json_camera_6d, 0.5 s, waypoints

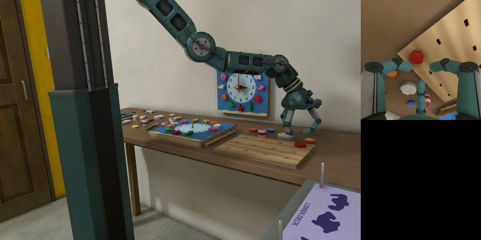R 397 48 900, 5 97 23, -96 -2 28, 42, tips 0 -29 137, 25 14 136, -26 15 137. Base. Camera 325, -6 -97 -22
{"arm": {"position": [0.397, 0.048, 0.900], "rotation": [-0.279, 0.231, -0.932, -0.959, -0.016, 0.284], "gripper": 0.042, "thumb": [0.000, -0.029, 0.137], "index": [0.025, 0.014, 0.136], "middle": [-0.026, 0.015, 0.137]}, "base": [0.000, 0.000, 0.000]}

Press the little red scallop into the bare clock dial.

{"arm": {"position": [0.408, 0.064, 0.891], "rotation": [-0.278, 0.230, -0.933, -0.959, -0.009, 0.284], "gripper": 0.042, "thumb": [0.000, -0.029, 0.137], "index": [0.025, 0.014, 0.136], "middle": [-0.026, 0.015, 0.137]}, "base": [0.000, 0.000, 0.000]}
